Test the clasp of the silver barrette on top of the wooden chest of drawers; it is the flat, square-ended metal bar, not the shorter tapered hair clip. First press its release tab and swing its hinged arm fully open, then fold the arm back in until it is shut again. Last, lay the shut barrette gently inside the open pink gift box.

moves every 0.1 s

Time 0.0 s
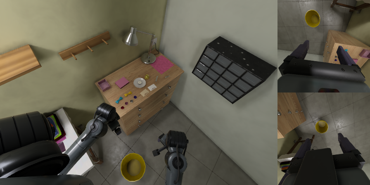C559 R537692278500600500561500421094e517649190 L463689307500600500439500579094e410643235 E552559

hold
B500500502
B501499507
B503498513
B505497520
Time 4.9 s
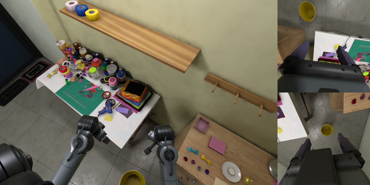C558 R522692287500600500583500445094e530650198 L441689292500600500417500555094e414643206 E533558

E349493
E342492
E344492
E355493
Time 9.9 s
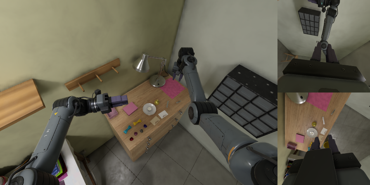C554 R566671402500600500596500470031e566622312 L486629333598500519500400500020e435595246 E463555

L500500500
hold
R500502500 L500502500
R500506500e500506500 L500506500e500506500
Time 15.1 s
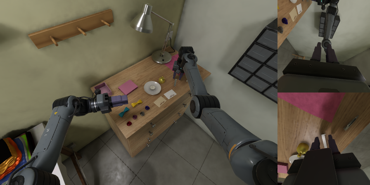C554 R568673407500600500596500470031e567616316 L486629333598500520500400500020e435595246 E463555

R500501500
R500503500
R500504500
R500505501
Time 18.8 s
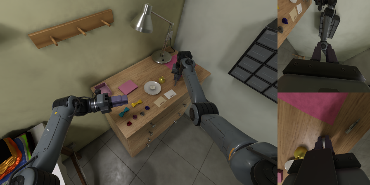C554 R568676408505599513596498473012e568624310 L486629333598500519500400500020e435595246 E463555

R500484502516497494500
R498484501517497494500
R497485500518496495500
R496483499519496497500
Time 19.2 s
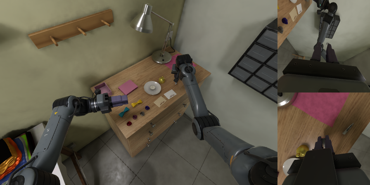C554 R568669409512592538597496478012e572635299 L486629333598500519500400500020e435595246 E463555

R494482497519496498500
R492482496518496499500
R491481494518495500500
R490481492518493500500
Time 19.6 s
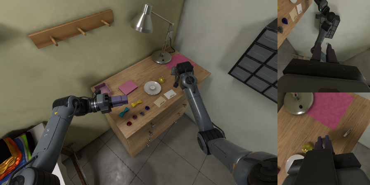C554 R564660407510577563599500484012e578643287 L486629333598500519500400500020e435595246 E463555

R488482490517492500500
R486482489516490500500
R484482487515488501500
R482483485513486502500
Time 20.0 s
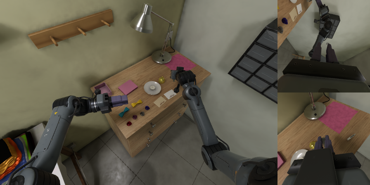C554 R558652401499559581600503499012e580648273 L486629333598500519500400500020e435595246 E463554

R480484483511485502500e491509474
R479484481509484503500e491507479
R478485480507483504500
R477488479505482504500
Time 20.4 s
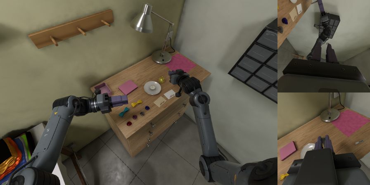C554 R549645393477546586597505524012e575652264 L486629333598500519500400500020e435595246 E463555

R476489478502481505500
R476490477499481505500
R476490476497481505500
R476491476495482506500
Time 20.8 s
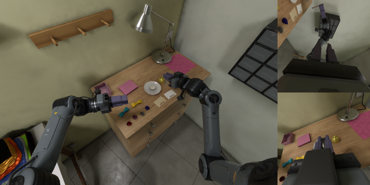C554 R538640382450542576586512550013e576651266 L486629333598500520500400500020e435595246 E463554

R477492476493483506500e524491520
R478494477491484506500e536487520
R479495477489484507500e540483520
R479495478487486508500e537481519
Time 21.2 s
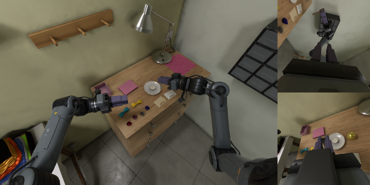C554 R528637372430544556570527567013e589646273 L486629333598500520500400500020e435595246 E463555

R480495478486488508500e533481517
R481495480486490509500e528482515
R482496481485491509500e524483513
R483496482485492509500e521483512
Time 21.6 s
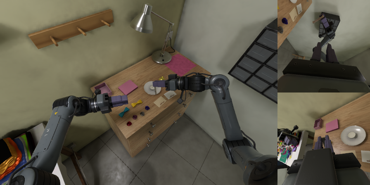C554 R519635362417544534554550568013e601639279 L486629333598500520500400500020e435595246 E463555

R484495484485492509500e519484511
R485496485484493509500e516485511
R486497485484494509500e513487509
R487497486484494509500e507491507
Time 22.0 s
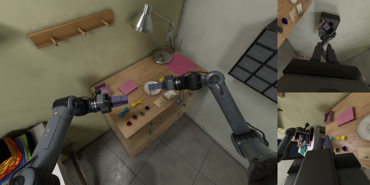C554 R512633355408537514538571559013e608632284 L486629333598500520500400500020e435595246 E463554

R488496487484495509500e504493507
R488496488484495509500e499497506 L503500501
R489497490484495509500 L507500501
R489496491483495509500 L511500502
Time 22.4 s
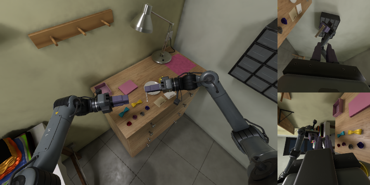C554 R507632350403526499523588541012e608631287 L487629334598500520500400500020e436595246 E463554

R489496491483495508500e493501505 L514500503
R490497492484496508500e497498505 L516501503
R492497493484496508500e494501503 L518501503
R493497494484496508500 L517500503
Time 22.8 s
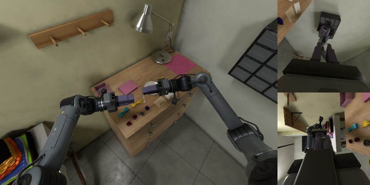C554 R503630346401512487509598518012e605631289 L494629335598500519500400500020e439596247 E463554

R493498496486496507500 L513500503
R495498497490497505500 L510500502
R497498499493498503500e498499503 L508500502
R499500499496499501500
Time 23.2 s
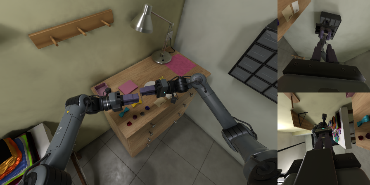C554 R501630345402501482501600501012e601632290 L499629336598500519500400500020e442596248 E463554

R500500500 Le499501499
hold
hold
L502500501500501500500
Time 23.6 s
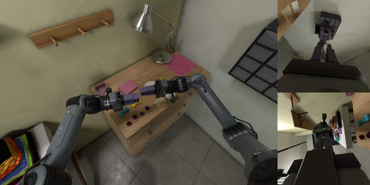C554 R500630345402500481500600500012e601632290 L500629336598500520500400500020e441597248 E463554

L504500502
L506500502
L506500502500500499500e500503499
L504500501e497504498
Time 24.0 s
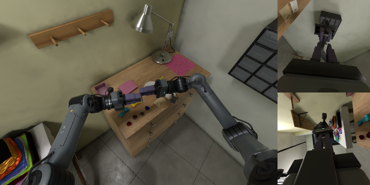C554 R500629345402501481501600500012e601632290 L502629337598500519500400500020e443596248 E463554

L502501500e497503498
Le498501499
L501500500
hold
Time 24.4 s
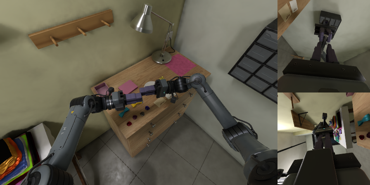C554 R500630345402501481501600500012e601632290 L502629337598499519499400500020e442597248 E463554

hold
L500500501500500500489
hold
hold
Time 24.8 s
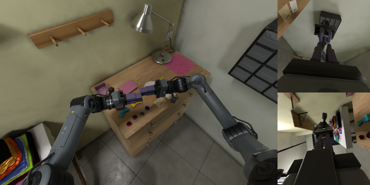C554 R500630345402501481501600500013e601632290 L502629337598499519499400500012e443597248 E463554

hold
hold
L501500500
L502500500
hold
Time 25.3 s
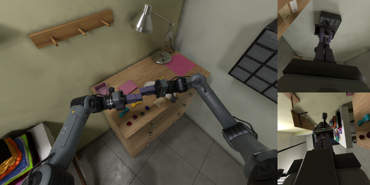C554 R501630345402500481501600500012e601632290 L503630337598500519499400500009e443597248 E463554

hold
L501499500500500500491
hold
hold
hold
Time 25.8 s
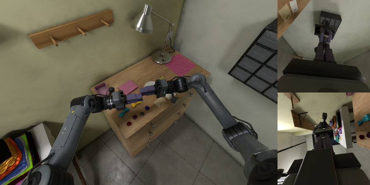C554 R501630345402500481500600500012e601632290 L503629337598500519500400500009e443597248 E463554

hold
hold
hold
hold
R500500500500501500500 L501500500500499500500
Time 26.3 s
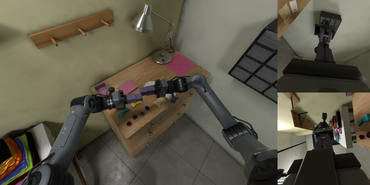C554 R501630345402500481501600500012e601632290 L503629337598500519500400500006e443597248 E463555

R501500500500503500500 L500500500500497500500
R501500500500505500500 L500501499499495500500
R502501500500506500500 L498501499499493500500
R504500501501507500500 L496500499500491500500
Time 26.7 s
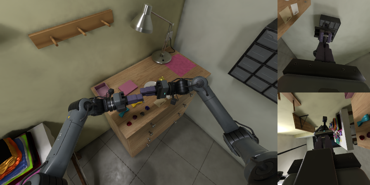C554 R501630345401501488501600499013e602634286 L503629337596500526500400500006e438603244 E463555

R505500502501509500500 L495500500500489499500
R505500502501510500500 L494501500500489499500
R505500500501509501500 L495501498499489500500
R505500500501508501500 L496500499499489500500
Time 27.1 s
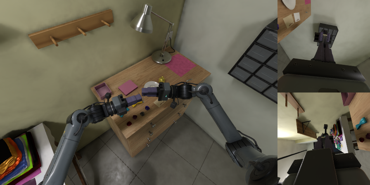C554 R503630345400501502501600499013e603639277 L502629337591501542501400500005e432617233 E463554

R505499500501508501500 L497500500499489499500
R505499500501508501500 L497500499499490499500e504525479
R504499499501508501500 L497501499499489499500
R504500499501509500500 L497501499499489499500
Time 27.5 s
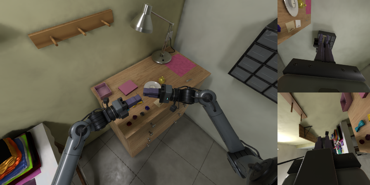C554 R505629345401501515501600500013e603642268 L501629336582500557500400500006e433628223 E463555

R504499499501508500500 L497500499499490499500
R504499499501507501500 L498500500499491500500
R504500499501507501500 L498500500499492500500
R503500499501505501500 L498500499500493499500
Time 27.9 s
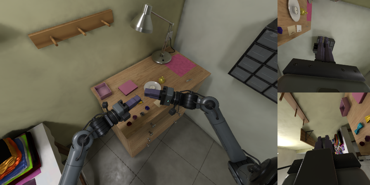C554 R507629345404501526501600500013e602645260 L500629336575500567500400500006e435634216 E463554

R502500499500504501500 L499500499500494499500
R502500500500503500500 L500500500499496500500
L500500500500498500500
R500500500 L500500501
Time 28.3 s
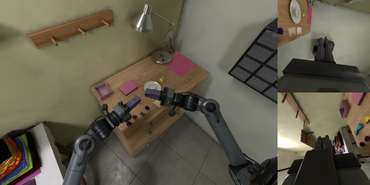C554 R507629345404501529501600500013e602645257 L499629336571500570500400500006e436637213 E463554

hold
R500500499500500501500
hold
hold
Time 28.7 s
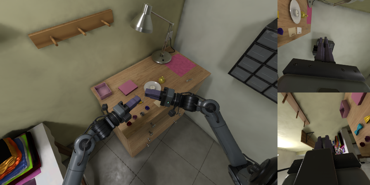C554 R507629345405500530500600500013e601646256 L499629335571500570500400500006e436637213 E463554

R499499500500498500500 L501499501499501499500
R498499500500496500500 L501499501499504499500
R497500501501494500500 L501499502500507500500
R496500501501493500500 L501500502500508500500
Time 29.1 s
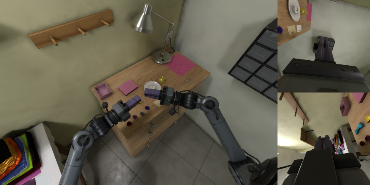C554 R506629345403500524500600500013e602645260 L500629336576500564500400500006e435634216 E463554

R496500501500492500500 L502500502500509500500
R496500500500491500500 L503500501500510500500
R496500501500491500500 L503500502500511500500
R496500501500491500500 L502500502500511500500
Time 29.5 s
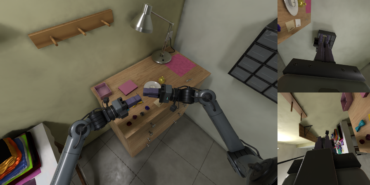C554 R504629345401500511500600500013e603642269 L501629336586500552500400500006e433627224 E463555

R496500501500491500500 L502500501500510500500
R496500500500491499500 L502500501499510500500
R496500500500491499500 L503500500499511500500
R496500501501492500500 L502500500500511501500
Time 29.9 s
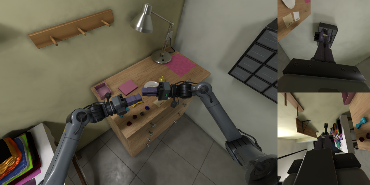C554 R503629345400501497501600500013e603638279 L502629337593499537499400500006e433616234 E463555

R496500501501492500500 L502500500500510501500
R497500500500492500500 L503501499500510500500
R497500501500493500500 L504501500500509500500
R497500501500495500500 L502500500499508500500
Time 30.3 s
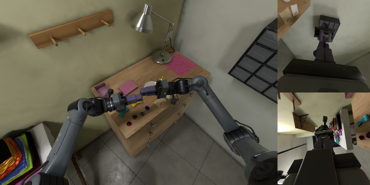C554 R501629345401500485500600500013e602634287 L503629337597499524499400500006e438603244 E463555

R497500501500496500500 L501500500499506501500
R499500501501497500500 L501500499500505501500
R499500500
hold
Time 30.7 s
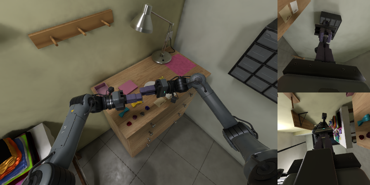C554 R501629345402501481500600500013e602632290 L503629337598500519500400500006e444596249 E463554

R499500500500500500500
hold
L502500499
B499497506
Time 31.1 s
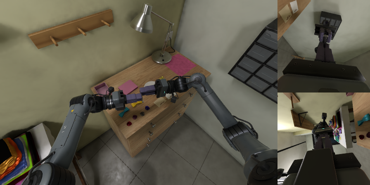C554 R501629345402500481500600500013e602632290 L503629337598500519500400500006e444596249 E463554

B497493516
L502500499 B495487528
B494482538
B492477548
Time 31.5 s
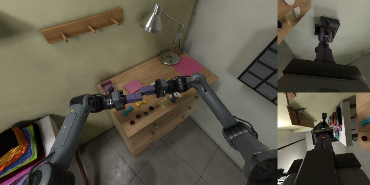C554 R501629345402500481500600500012e602632289 L502629337598500519501400500006e443596250 E463555

B491473557
B490470564
B490468569
B489466573
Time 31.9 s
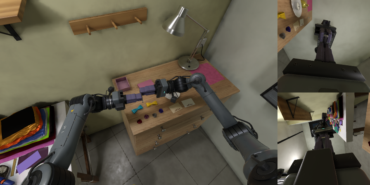C554 R501629345402500481500600500012e602632288 L502629337598501519501400500006e443596250 E463555

B489464576
B489464577
B489465575
B489466572
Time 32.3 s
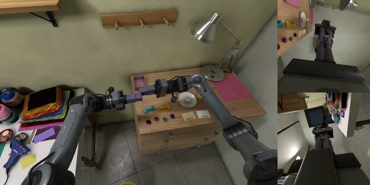C554 R501629345402500481500600500012e602632288 L502629337598500519501400500006e443596250 E463555

B490468567
B491471561
B491475553
B493480544
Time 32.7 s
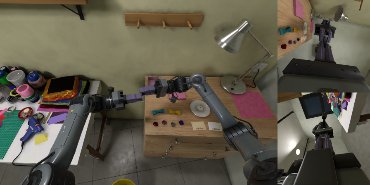C554 R501629345402500481500600500012e602632289 L502629337598500519501400500006e443596250 E463554

B495484534
B496489524
B497494513
hold
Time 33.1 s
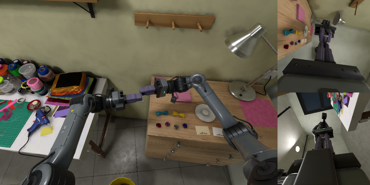C554 R501629345402500481501600500012e601632290 L503629337598500519501400500006e443596249 E463554

hold
hold
hold
hold
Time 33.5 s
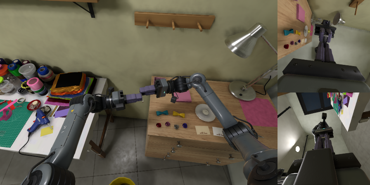C554 R501629345402500481500600500012e602632290 L503629337598500519501400500006e444596249 E463554

hold
R500500500500500500500 L500500500500500500514
hold
hold
hold
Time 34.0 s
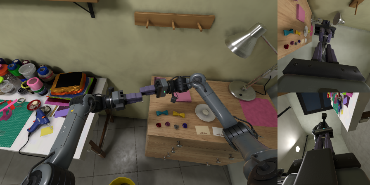C554 R501629345402500481500600500012e602632290 L503629337598500519501400500020e443596249 E463554

hold
hold
L498500500
L494500499
R501500500502501499500 L488500498e488502495
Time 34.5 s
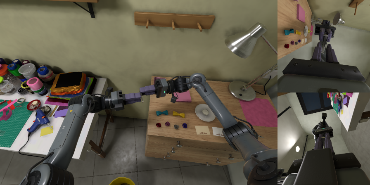C554 R501629345402501481501600500012e601632290 L501629337598500519500400500020e443596248 E463554

R503501501505501498500 L482500496e483502493
R505502502508502496500 L478500495
R506502504512504494500 L477500495
R506503505516505494500 L479500496
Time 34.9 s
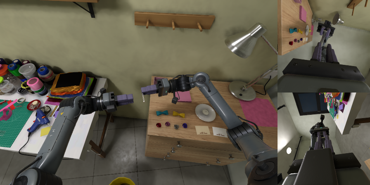C554 R503630346401510487508598515012e605630290 L491629335598501519501400500020e436596246 E463554

R506503506517505493500 L481500496
R506503507517506493500 L485500497
R506503508517506492500 L491500498
R507503509518506492500 L496500499
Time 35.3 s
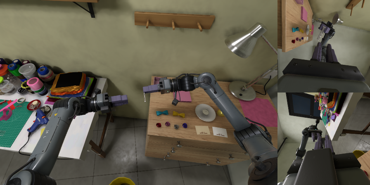C554 R506631350403523499521589539012e610628287 L486629334598500519501400500020e433595245 E463554

R507503510518506492500
R507504510517507493500
R508504511517508493500 L500500500
R508504512516508492500
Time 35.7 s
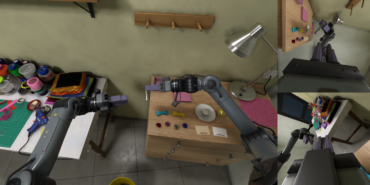C554 R509633354407533517536573558012e615627283 L485629334598500519501400500020e433595245 E463554

R508503514516509492500
R508503516516510493500
R509504516515511493500
R510504517514512493500
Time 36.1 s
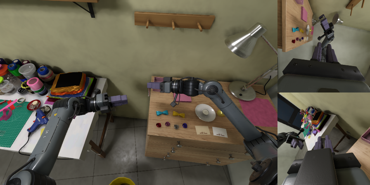C554 R513635361416536539554553566012e617629279 L485629334598500519501400500020e433595245 E463554

R511504519513513492500
R511504521511515492500
R511506521509516493500
R512507522508517493500
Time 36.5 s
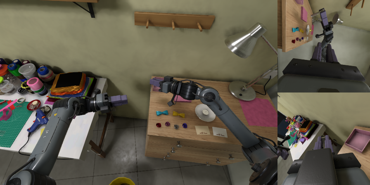C554 R517637369429537560571537560012e615632274 L485629334598500519501400500020e433595245 E463554

R512507523506518492500
R512507523502518492500
R513509523499518492500
R513510524497518491500
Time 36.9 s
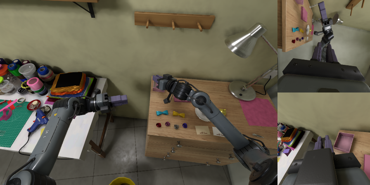C554 R524641381457543579590523537012e609637274 L485629334598500519501400500020e433595245 E463554

R512511522494517491500
R512511521491515492500
R511512520489514492500
R510513519487512492500
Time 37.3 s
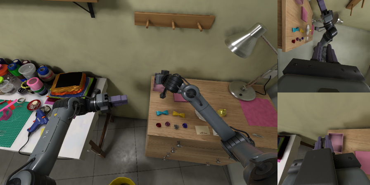C554 R529646390481559579598515512012e600638282 L485629334598500519500400500020e433595245 E463554

R510513517485511493500
R508513514483510495500
R507513511482508496500
R505513509481506497500
